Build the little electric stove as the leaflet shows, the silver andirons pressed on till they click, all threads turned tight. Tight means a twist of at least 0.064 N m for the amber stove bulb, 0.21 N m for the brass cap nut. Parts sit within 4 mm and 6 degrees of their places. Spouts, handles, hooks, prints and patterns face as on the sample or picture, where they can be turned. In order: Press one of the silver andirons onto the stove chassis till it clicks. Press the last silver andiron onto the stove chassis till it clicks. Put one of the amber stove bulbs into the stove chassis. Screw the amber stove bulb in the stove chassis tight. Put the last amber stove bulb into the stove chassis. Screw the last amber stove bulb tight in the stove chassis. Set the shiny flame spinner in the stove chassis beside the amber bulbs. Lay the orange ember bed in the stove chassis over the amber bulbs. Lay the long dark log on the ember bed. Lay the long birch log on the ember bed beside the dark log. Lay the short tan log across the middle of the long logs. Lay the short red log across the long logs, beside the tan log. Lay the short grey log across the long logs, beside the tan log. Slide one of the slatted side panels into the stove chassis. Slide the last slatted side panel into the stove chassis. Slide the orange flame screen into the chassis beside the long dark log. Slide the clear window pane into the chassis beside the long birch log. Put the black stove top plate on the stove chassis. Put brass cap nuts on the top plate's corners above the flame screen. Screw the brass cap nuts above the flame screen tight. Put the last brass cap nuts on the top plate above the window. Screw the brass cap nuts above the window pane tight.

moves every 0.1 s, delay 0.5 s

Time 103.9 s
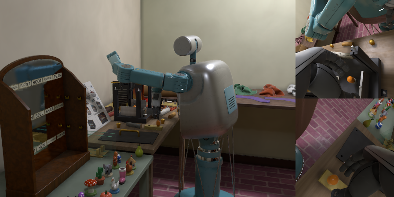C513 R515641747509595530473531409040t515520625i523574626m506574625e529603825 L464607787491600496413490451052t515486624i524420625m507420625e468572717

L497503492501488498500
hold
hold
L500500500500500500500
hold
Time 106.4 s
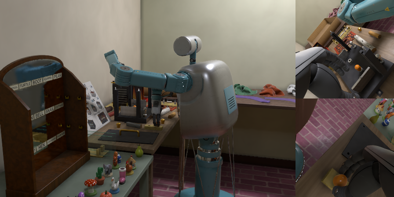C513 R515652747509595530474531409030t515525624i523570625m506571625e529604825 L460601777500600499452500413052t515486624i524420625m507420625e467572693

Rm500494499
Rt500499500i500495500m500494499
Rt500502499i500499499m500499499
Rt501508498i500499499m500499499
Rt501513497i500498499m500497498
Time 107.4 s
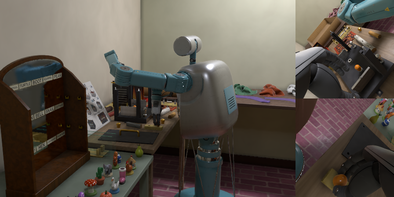C513 R515652747509595529474531409021t515528624i524565625m507563625e529605825 L460601777500600499452500413052t515486624i524420625m507420625e467572693

hold
Re499493501
R500500500e496481502
Re494471502
Re494467501
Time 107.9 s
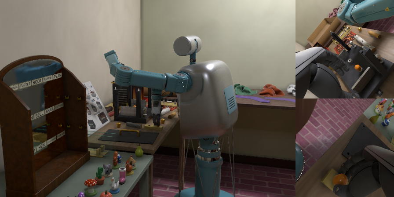C513 R515652747509595529474531409019t515529624i524564625m506563625e529605825 L460601777500600499452500413052t515486624i524420625m507420625e467572693

Re495466499
Re497473498
hold
hold
hold
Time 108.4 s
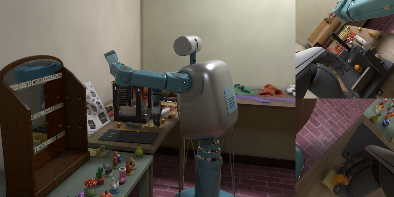C513 R515652747509595530474531409019t515529624i524564625m506562625e528598826 L460601777500600499452500412052t515486624i524420625m507420625e467572693

R500491500e500502502
R500482502500499500500e501505504
R499482513500491500500t500509498m500496499e505513513
R498488525500482500500e508513521 L500499500
R498495534500475500500
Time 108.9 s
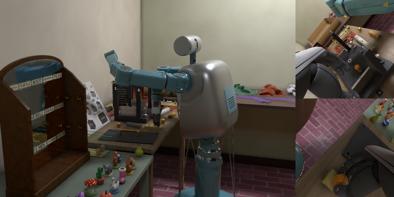C513 R515652747509595529474531409019t515529624i524564625m506562625e526587825 L460601777500600499452500413052t515486624i524420625m507420625e467572693

R497499538500472500500
R496498540500470500500
R495495542500470500500
R492490545500470500500
R490484548500470499500
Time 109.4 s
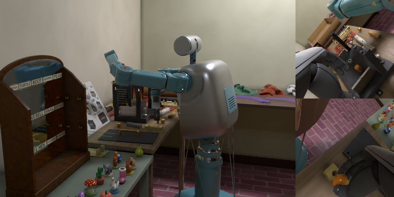C513 R514646753504595530489530405019t515529624i524564626m506563626e528591831 L460601777500600499452500413052t515486624i524420625m507420625e467572693

R488480549500471499500e511484521
R486477549500472500500e510481518
R482479549500471500500e508485513
R480482550500470500500e506489509
R478485550501470500500
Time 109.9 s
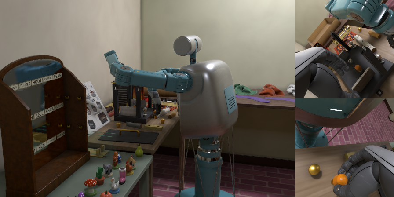C513 R511643776488596527539530413019t515529624i524564626m506563626e534592845 L460601777500600499452500412052t515486624i524420625m507420625e467572693

R476488549501471500500e501485502
R474491548501471499500e500475498
R473493547501470500500e498471495
R473494546501471500500e497480493
R475497544501473500500e496492493
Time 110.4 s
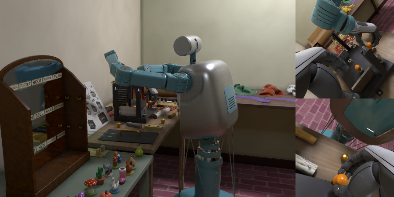C513 R502632801477596516577528443019t515529624i524564626m506563626e539585854 L460601777500600499452500412052t515486624i524420625m507420625e467572693

R480502534501479500500e497499494
R487507521501486501500e497502496
R493506510501493501500
hold
hold
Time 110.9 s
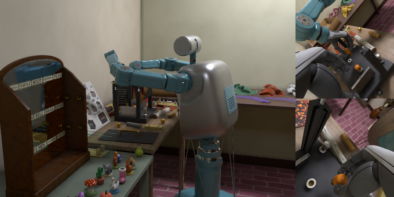C513 R488628825473596502596527489019t515529624i524564626m506563626e539575853 L460601777500600499452499412052t515486624i524420625m507420625e467572693

hold
R500505499501500500500
R500509499502500499500
R501511499502500498500
R501511499502500498500
